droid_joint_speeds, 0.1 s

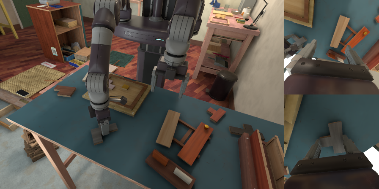R joints -15 80 8 47 0 46 64, 579 -56 839, -1 0 -100, 76 65 -1, 70. L joints -2 30 22 92 0 37 2, 479 171 1023, 0 0 -100, 0 100 0, 94. Torso joints 811. Base. Camera 941 182 1372, -75 -17 -64, -28 96 8

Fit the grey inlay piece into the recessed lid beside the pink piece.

[0.00, -0.20, 0.03, 0.14, 0.00, 0.03, 0.00, 0.36, 0.00, 0.00, 0.00, 0.00, 0.00, 0.00, 0.00, 0.00, 0.001, 0.000, 0.000, 0.00]
